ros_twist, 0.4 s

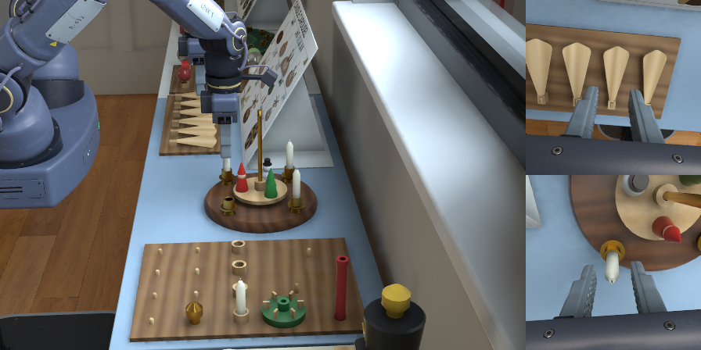R 445 -92 99, 0 0 -100, -1 -100 0, 34. L 394 186 124, 0 0 -100, 0 -100 0, 30. Base. Camera 442 -1518 743, 5 90 -44, 100 -6 -1

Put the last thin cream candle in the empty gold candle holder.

right_twist: {linear: {x: 0.010, y: -0.149, z: 0.117}, angular: {x: 0.00, y: 0.00, z: 0.00}}
right_gripper: {position: 0.034}
left_twist: {linear: {x: 0.000, y: 0.000, z: 0.000}, angular: {x: 0.00, y: 0.00, z: 0.00}}
left_gripper: {position: 0.030}
cmd_vel: {linear: {x: 0.000, y: 0.000}, angular: {z: 0.000}}
